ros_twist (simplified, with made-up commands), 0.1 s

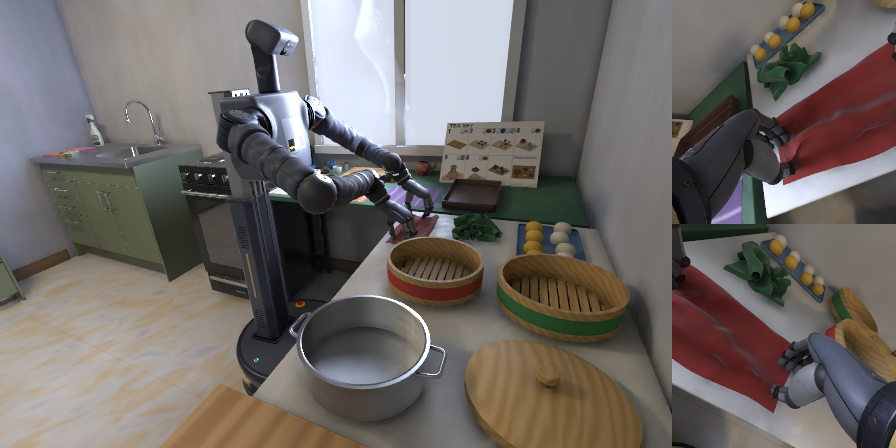R 484 -19 18, -1 0 -100, 100 -5 -1, 30, tips 15 24 125, 21 69 126, 4 69 126, -12 70 122, -27 72 109. L 502 192 16, 0 -1 -100, -100 5 0, 29, tips 15 -25 125, 21 -69 125, 4 -69 125, -13 -70 122, -28 -72 109. Base. Camera 708 -1027 521, -38 84 -39, 92 38 -8

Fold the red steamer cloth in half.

right_twist: {linear: {x: -0.008, y: 0.001, z: 0.000}, angular: {x: 0.00, y: 0.00, z: 0.00}}
right_gripper: {position: 0.036}
right_thumb: {thumb_x: -0.001, thumb_y: -0.018, thumb_z: 0.000}
right_index: {index_x: 0.000, index_y: 0.027, index_z: 0.000}
right_middle: {middle_x: 0.000, middle_y: 0.017, middle_z: 0.000}
right_ring: {ring_x: 0.000, ring_y: 0.017, ring_z: 0.000}
right_little: {little_x: 0.005, little_y: 0.027, little_z: 0.000}
left_twist: {linear: {x: -0.016, y: 0.003, z: -0.014}, angular: {x: 0.00, y: 0.00, z: 0.00}}
left_gripper: {position: 0.037}
left_thumb: {thumb_x: -0.001, thumb_y: 0.016, thumb_z: 0.000}
left_index: {index_x: 0.000, index_y: -0.017, index_z: 0.000}
left_middle: {middle_x: 0.000, middle_y: -0.024, middle_z: -0.003}
left_ring: {ring_x: 0.000, ring_y: -0.018, ring_z: 0.000}
left_little: {little_x: 0.000, little_y: -0.010, little_z: 0.000}
cmd_vel: {linear: {x: 0.000, y: 0.000}, angular: {z: 0.00}}
